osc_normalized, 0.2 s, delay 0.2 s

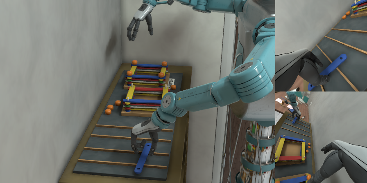R 524 -211 282, 1 0 -100, 64 77 0, 96, tips 15 -12 123, 21 106 124, 4 106 125. L 453 369 47, 0 0 -100, -99 12 0, 21, tips 15 -22 124, 15 -72 126, 6 -44 74. Base. Camera 317 1619 834, 11 -91 -41, -99 -12 -1

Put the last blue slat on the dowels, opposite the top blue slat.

[0.000, 0.000, 0.000, 0.000, 0.000, 0.000, -1.00, 0.000, 0.000, 0.000, 0.000, 0.000, 0.000, 0.000, 0.000, 0.000, 0.000, 0.001, -0.025, 0.000, 0.000, 0.000, 0.60, 0.000, -0.019, 0.000, 0.000, 0.018, 0.000, 0.000, 0.000, 0.000, 0.000, 0.000, 0.000]
